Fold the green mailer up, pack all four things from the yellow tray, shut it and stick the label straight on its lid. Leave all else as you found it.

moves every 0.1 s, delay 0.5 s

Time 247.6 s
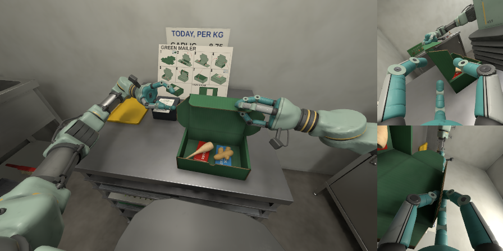C542 R540558338412505548504401516000t500493645i506505647m498507645e638555257 L482567360585498447447495415060t500538646i533481647m467481647e414577323 E511541

R501490498484500503500t500501500i499500500m501500500
R501485499478500504500t500499500i501501500m499501500
R501482500475500504500t500497499i501501499m498501500
R500482501475500504500t500496499i501500498m497501499
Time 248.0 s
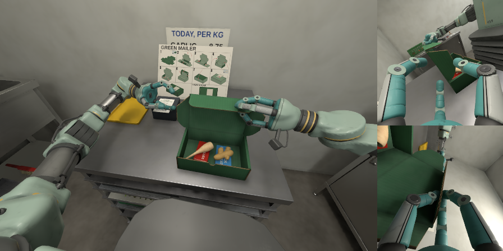C542 R540558338413504548503401515000t500493645i506505647m498507645e638556257 L482567360585498447447495415060t500538646i533481647m467481647e414577323 E511541

R501482502475500504500t500491500i507503499m492502500
R502484502475500505500t500483501i516507498m484506501
R505485501476500505500t500477502i525512498m477509502
R514485496482500503500t500480501i520510499m478508501
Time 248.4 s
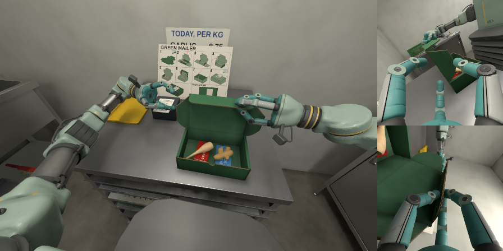C542 R540556338412509547506405530004t500491646i509507648m496509646e638550257 L482567359585498447447495415060t500538646i533481647m467481647e413577323 E511541

R524485491489500502500i511506501
R533485487i503502501
R537486484497500501500m497501500
R538487483i499500500
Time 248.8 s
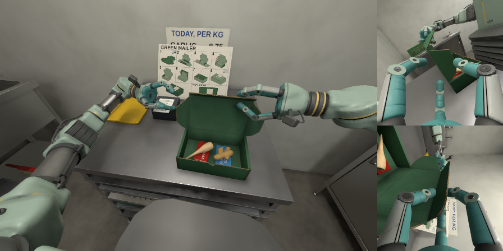C542 R540551339411517543511417555025t500478646i519511646m486512646e636537258 L482567359585498447447495415060t500538646i533481647m467481647e413577322 E511541

R538490483496499501500
R535497486491496503500
R533506489483492506500
R530513493478489508500
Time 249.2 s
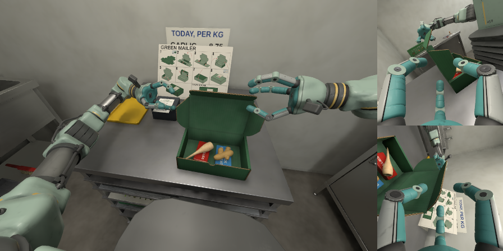C542 R548547336411521541513426566060t500462646i534519646m468519646e637532253 L482567359585498447447495415060t500538646i533481647m467481647e413577322 E511541

R527516496475487510500
R523519499475486510500
R518520503475486510500
R512523509475486510500
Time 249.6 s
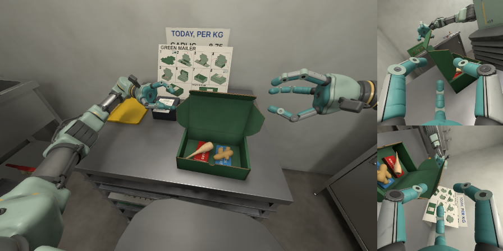C542 R560544332410521538513430570060t500462646i533519646m468519646e640533245 L482567359585498447447495415060t500538646i533481647m467481647e413577323 E511541

R507525514474487510500
R503527518474487510500
R500527520474487510500
R499528521474486511500
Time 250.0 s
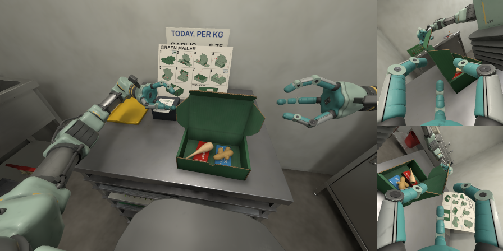C542 R569550330404519519508453588060t500462646i533519646m468519646e639535248 L482567359585498447447495415060t500538646i533481647m467481647e413577323 E511541

R499527520476487510500
R499519514482491508500
hold
hold
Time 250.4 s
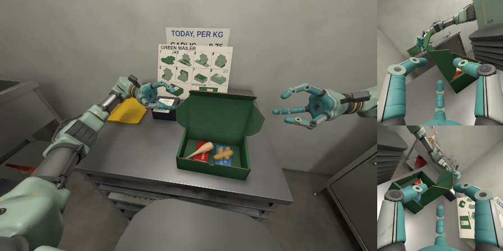C542 R571558335401511500498480598060t500462646i533519646m468519646e634539262 L482567359585498447447495415060t500538646i533481647m467481647e413577322 E511541

hold
hold
hold
R488499498502500499500 L513499493502500500500
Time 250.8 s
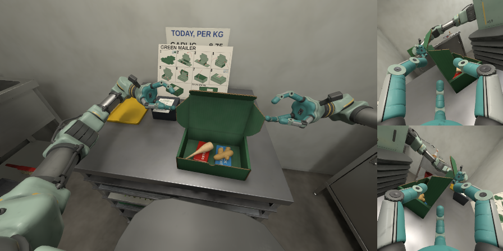C542 R571566340401499486486504599060t500462646i533519646m468519646e624548279 L482567359585498447447495415060t500538646i533481647m467481647e413577322 E511541

R476498498504501499500 L526498487503500499500e509513499
R467498499 L535498484503500499500e513516500
R465498501 L537497485e516515501
R464498503 L536498488e518512503
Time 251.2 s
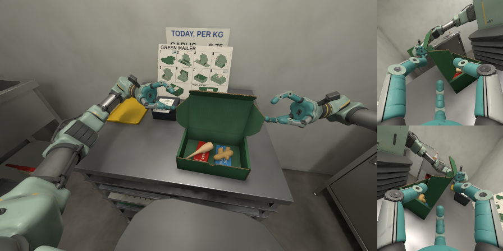C542 R571567341401498485485505599060t500462646i533519646m468519646e622550281 L482567359585498447447495415060t500538646i533481647m467481647e413577322 E511541

R464499503501500499500 L534498489501500500500
R468500498504500499500 L528500486504500499500
R474502491508500498500 L520502481508500498500
R482504485514499497500 L511504478515501497500
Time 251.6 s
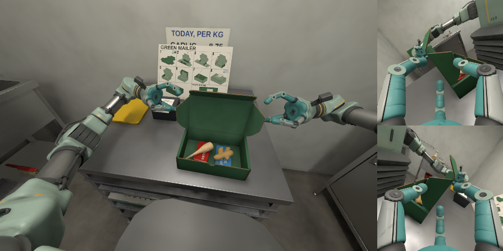C542 R565567341401499486485502599060t500462646i533519646m468519646e623548280 L489567356585499447447497415060t500538646i533481647m467481647e415580322 E511541

R488506481520498496500 L504506478520502497500t500499501
R492508480523497495500 L500508479523502496500
R494510481524497494500 L498510480524502496500
R495511482524497494500 L497511481525503496500
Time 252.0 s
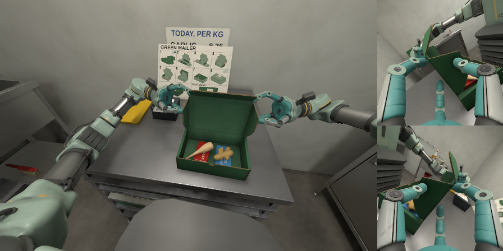C542 R554567341401500485485500599060t500462646i533519646m468519646e621547282 L500567352585500447447500415060t500539646i533481647m467481647e419583322 E511541

R496511483525497494500 L498512483525503496500
R496512484525497493500i499498500e507496491 L498513484525503496500
R496513485525498493500e508496489 L498513484525502496500
R496512486525499494500e509496487 L498512485525502496500t500499499
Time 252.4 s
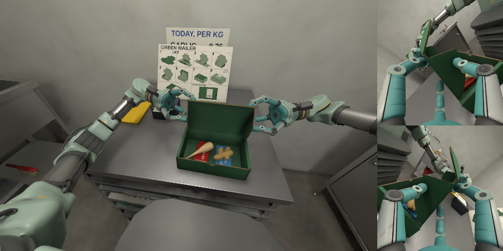C542 R550569336402507484483481597060t500462646i533520646m468519646e623546279 L501570346584508446446519418060t500538647i533481647m467481647e417585321 E511541

R496513486525499494500t500501501 L497512486525501496500
R497512486525500495500i498497500 L498512487525500495500i499502500
R497512487523500495500 L498512488524500495500
R498508491517500496500t500501500 L498508491517500496500
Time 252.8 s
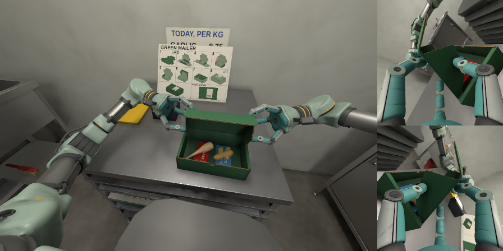C542 R549574331403519484478457587061t500462646i534520647m468519646e627545275 L501574341583519447445543429061t500538647i533480647m467481647e413586319 E511541

hold
R499501498 L499501497504500499500i499502500
Rt500501499i498497499
L500499499t500498500
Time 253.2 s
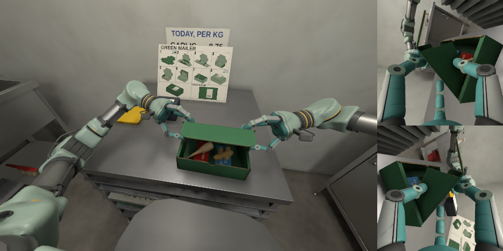C542 R548578327405528490474436572060t500462647i534520647m468519646e630544271 L500579337584528453447564444061t500538646i534480647m467481647e408588316 E511541

Ri498497499
Li498502499
hold
Ri499497500 L500499500
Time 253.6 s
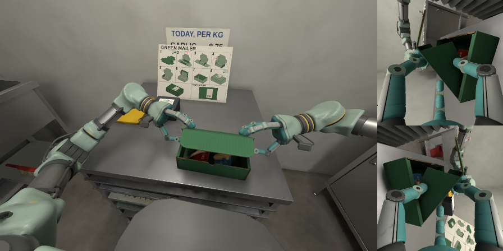C542 R548580326405532494472429565060t500462647i533520647m468519646e632544267 L499581336584531456449571452060t500538646i533481647m467481647e405589314 E511541

hold
hold
Li500501500
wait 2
R500496498501495494500t500492500i507501500m492504500 L499499499503503504500
R501493498502490487500t500483500i515506500m486508500 L498499499507505507500
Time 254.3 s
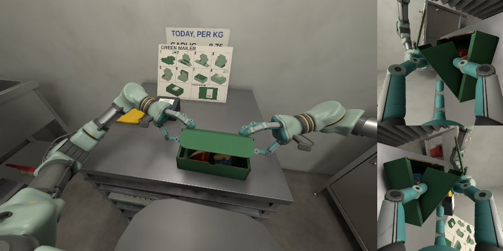C542 R548580326405532494472429565060t500462647i533519647m468519646e632544267 L499581336584532456449571452059t500538647i532481646m467481647e405589314 E511541

R501491497502486482500t500481499i517507499m488507500 L496499499510508510500i501501500
R501492495503486481500t500489500i510506500 L495500498511509511500
R499494489509490484500t500499500i502503500 L495501498511509512500i501503500
R498496481516494488500 L495500500511509512500i500504500
R495498475521498492500t500503500 L497493510509510514500t500501500i499504500
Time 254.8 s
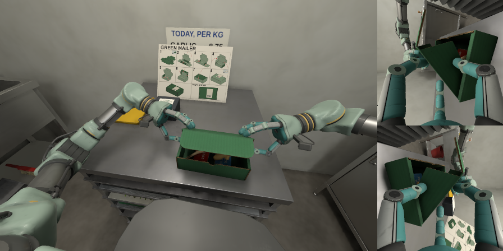C542 R548580326406534491468430564066t500458647i535519647m464521647e632544268 L499581336583534456446571454059t500538647i532481646m467481647e405588314 E511541

R494500471524499494500 L500486522508511514500i499505500
R493501470525500495500 L508483529512517510500i499501500
R494502471524500495500i499498500 L516486530517523503500i499499500
R495501479518500496500i499497500 L524489527521529498500i500498500
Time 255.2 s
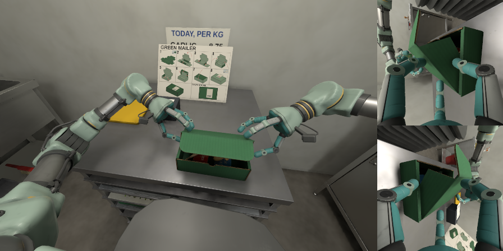C542 R548579323417552482447434554092t500445646i547526647m455526646e628535272 L498582336574548453434568467060t500537646i534479647m467481647e407580318 E511541

L529491525523531495500
Ri499496500 L531492523524532494500
L532494522525533493500
Ri500496500 L532497518525533493500
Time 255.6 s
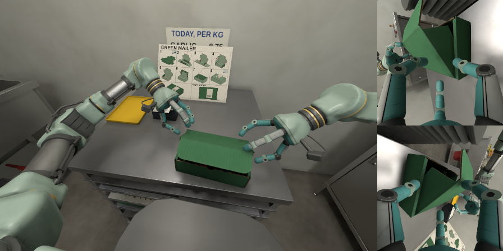C542 R547579316421561496442427535091t500447646i547529647m455526646e633532263 L498579343559563449423561485059t500538646i533483647m467481647e414568325 E511541

L533500514525533493500
Ri501496500 L535504508525533493500
Ri501495500 L536508503525533493500
L536511498524533493500
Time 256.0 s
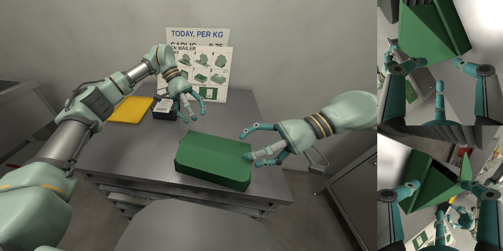C542 R546580312423563503440425527090t500447646i545528647m455526646e635531256 L506577351545573448428564527059t500538646i533481647m467481647e431553331 E511541

L536513496524533493500
L537514495524533493500
L537514495524533493500
R499499499 L535514494524533493500
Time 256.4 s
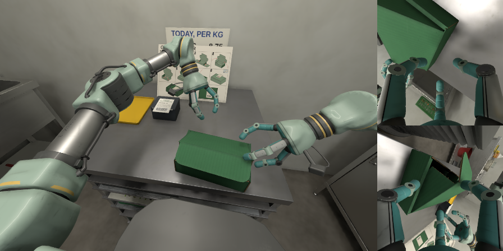C542 R546580312423563503440425527090t500447646i545527647m455526646e635531256 L517578356533583455450556566060t500538646i533481647m467481647e448543333 E511541

L533516494523531493500
L526520493519525494500
Ri499497500 L518524492513517496500
L509528491e501525501
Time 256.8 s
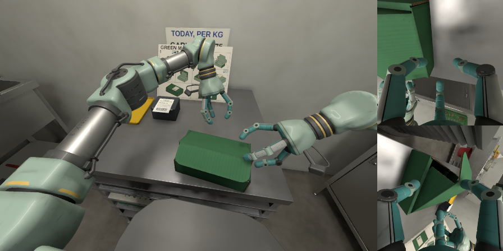C542 R546580312423563503440425527090t500447646i546526647m455526646e635531256 L529582356525591467483537591060t500538646i533481647m467481647e459541332 E511541

L503528491503504499500e497525501
L499521493
L499511496
hold
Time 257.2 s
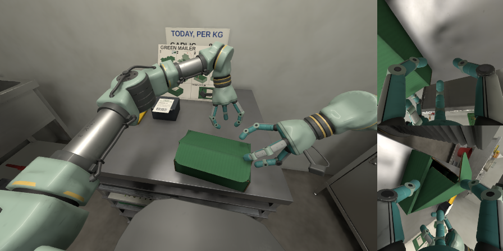C542 R545580312423563503440425527090t500447646i546526647m455526646e635531256 L539588355523596482516514598060t500538646i533481647m467481647e464542331 E511541

hold
hold
Ri498497500
hold
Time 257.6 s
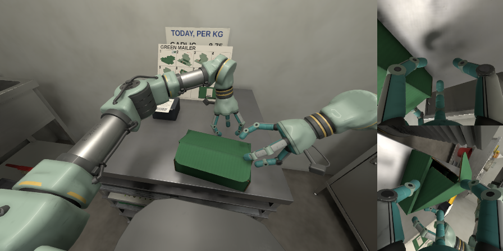C542 R545579312423563503440425527090t500447646i546526647m455526646e635531256 L541596353523596485522510597060t500538646i533481647m467481647e464548331 E511541

hold
L497498499
Ri498498500
hold
L498499499
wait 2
R499495495501503500500 L501499493500502500500
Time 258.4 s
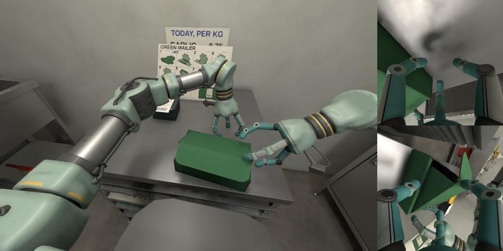C542 R545579312423563503440425527090t500447646i546526647m455526646e635531256 L541597352523596485522510597060t500538646i533481647m467481647e464549332 E511541

R499492491502506500500 L503499486500505500500
R497494484502508500500 L505498481500507500500
R495499479502508499500 L506498479500508499500
R493504476502507499500 L506498479500508499500
R493506476502506499500e505495484 L506499480500507500500
R494504482i500500501e504497489 L504499486500505500500
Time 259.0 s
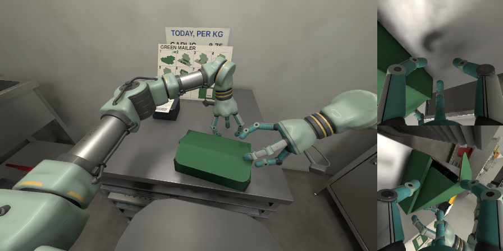C542 R546579312423563504440425527090t500447646i546526646m455526646e635531256 L540597352523596485522510597060t500538646i533481647m467481647e463549332 E511541

hold
R498500496500501500500
Ri500501500
Li499499500
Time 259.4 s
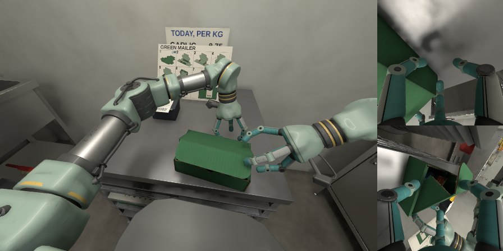C542 R545579307424563512442424530089t500447646i545525646m455526646e638530249 L542597346522596483530510595060t500538646i533481647m467481647e464549332 E511541

hold
R499500500502500499500i500500499 Li499498500
R499502501505500498500
R499504503508500497500
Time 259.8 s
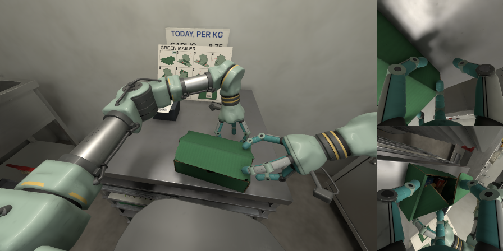C542 R544581302424563515443424532089t500447646i545526647m455526646e638529246 L544598343521596482534510593060t500538646i533482647m467481647e465549331 E511541

R499504504510500497500i500499500
R499504505509500497500
R500504505507500497500
R500505506505501498500 Li499497500
R500505506i498498500
R501505507
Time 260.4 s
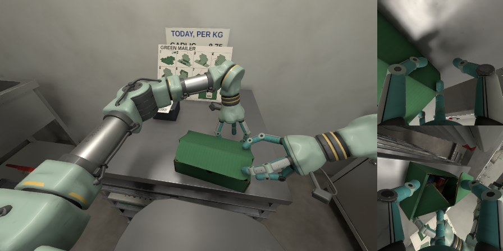C542 R544581303425564518442424529090t500447646i546527646m455526646e639529246 L544598343521596482534510593059t500538646i533482647m467481647e465550331 E511541

R501505507i496498501
R501505508499500500500i495498501
R501505508i494498501
R501505508498500500500i492497501 Li499497500
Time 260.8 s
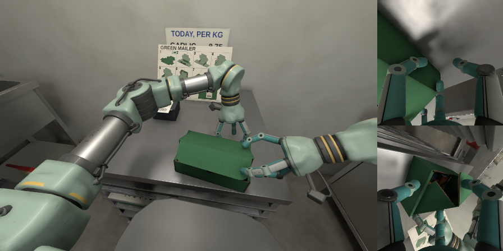C542 R544583305427564523440423522091t500447646i548527646m455526646e638529246 L544598343521596482534510593059t500538646i533482647m467481647e465550332 E511541

R501505508497501500500i491497501
R501504506i490497500
R500502504498501500500i489497500 Li499496500
Ri488496500
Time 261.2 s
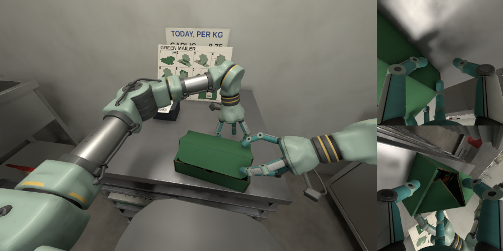C542 R545585307427564524440423522092t500447646i550527646m455526646e638530247 L544598343521596482535510593059t500538646i533482647m467481647e465550332 E511541

Ri488496500
Ri487496500
Ri487496500
Ri487496500
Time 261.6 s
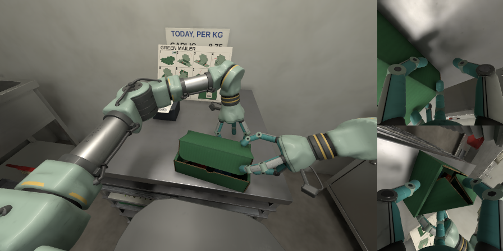C542 R546587309426564522440423524093t500447646i551528646m455526646e638531249 L544598343521596482535510593059t500538646i533482647m467481647e465550332 E511541

Ri487496500
hold
hold
Li499495500
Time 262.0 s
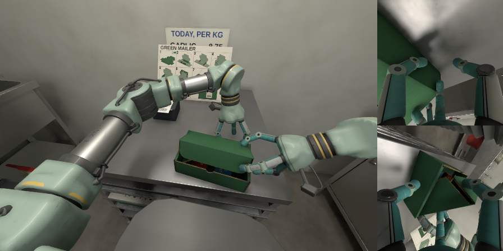C542 R546587310426564521440423524091t500447646i549527646m455526646e638532250 L544598343521596482535510593059t500538646i533482647m467481647e465550332 E511541

hold
R499500501
R499503500502500499500
R499506499503500499500
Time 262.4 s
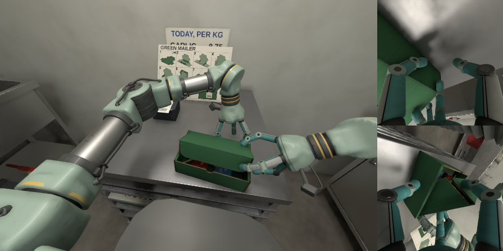C542 R546587310426564521440423524090t500447646i546527646m455526646e638532250 L544598343521596482535510593059t500538646i533482647m467481647e465550332 E511541

R500509498504500499500i490496500
R500510497504500498500
R499511496504500498500i491495500
R498511495503501498500 Li498495499
